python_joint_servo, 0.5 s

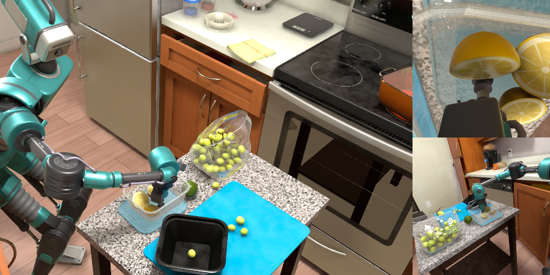R joints 121 46 -102 79 -88 78 -43, 514 -216 771, 0 0 -100, -97 24 0, 0. Torso joints 320. Camera 697 -1186 1817, -6 79 -61, 99 13 8
arm.servo_j([2.117, 0.804, -1.779, 1.382, -1.539, 1.357, -0.749])
arm.gripper.move(0.000)
torso.move(0.320)

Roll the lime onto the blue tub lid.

arm.servo_j([2.171, 0.899, -1.795, 1.488, -1.525, 1.386, -0.983])
torso.move(0.321)
